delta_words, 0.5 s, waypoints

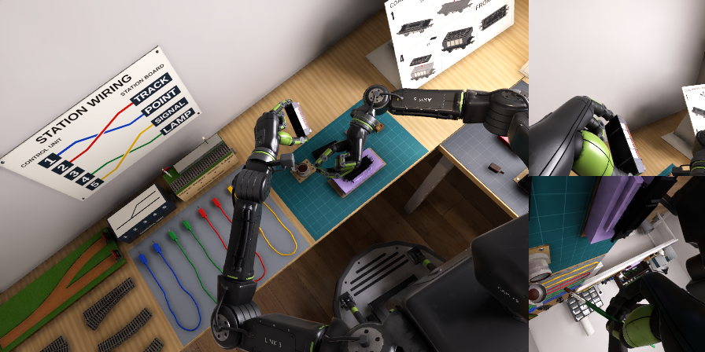R 0 927 346, -92 -8 -38, 30 48 -83, 2, tips 14 39 124, 24 56 125, 6 56 125, -10 43 56, -22 42 51. L -56 823 431, 60 63 50, 35 36 -86, 58, tips 15 4 124, 15 -93 127, 7 -45 63, -10 -43 56, -22 -42 51. Base. Camera 1825, -15 93 33, 99 16 0

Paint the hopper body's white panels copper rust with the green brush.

R left 44 down 10 away 7 tipnear 8 cw 1 tipright 12 close 2t502511497i499496498m500494498r500500500l500500500 L right 0 tipaway 0 close 15t500490501i500509502m500500500r500500501l500500500 B500500500
